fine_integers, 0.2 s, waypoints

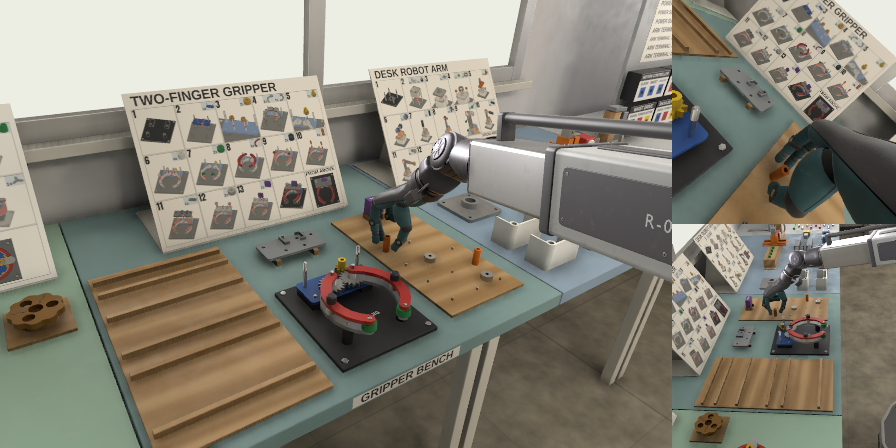R 750 -117 26, 0 1 -100, 97 24 1, 25, tips 15 27 122, 24 68 123, 6 67 123, -9 31 79, -18 32 70. Base. Camera 83 401 510, 75 -45 -48, -49 -87 5
74992,-11677,2557,-19357,-24728,-136,2506,1514,2737,12203,2395,6753,12301,597,6734,12311,-851,3146,7854,-1828,3246,7033,0,0,0

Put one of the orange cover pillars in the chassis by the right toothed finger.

74993,-11670,2557,-19357,-24724,-135,1652,1514,3237,12203,2395,6253,12301,597,6134,12311,-921,3173,7747,-1775,3235,6997,11,-13,0
